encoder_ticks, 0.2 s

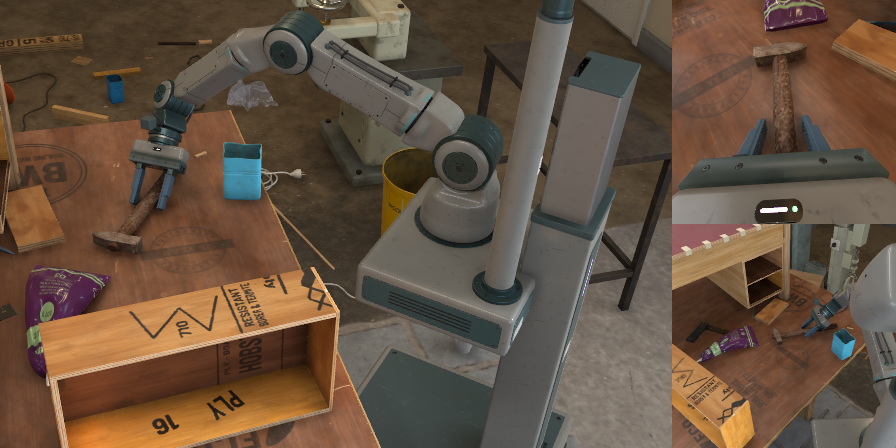R joints -6 63 -5 69 55 70 50, 663 186 16, -16 70 -69, 98 22 0, 50. Torso joints 451. Camera -343 1425 1137, 34 -73 -59, -89 -46 6
1984,2767,1986,2837,2669,2847,2615,50,451

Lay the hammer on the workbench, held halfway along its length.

1983,2727,1984,2854,2661,2863,2633,60,451
